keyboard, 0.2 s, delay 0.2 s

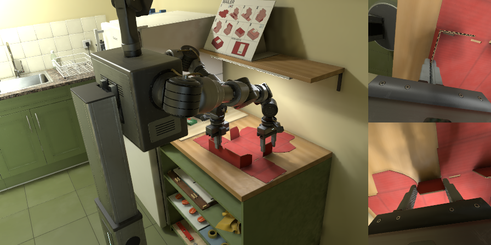R 341 794 1308, 0 100 0, -82 1 -58, 62. L 102 782 1330, -1 100 -1, 81 1 58, 3. Base. Camera 843, -4 43 90, 100 8 0

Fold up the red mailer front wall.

R> r7 w2 i1 q1 l3 x6 L> x3
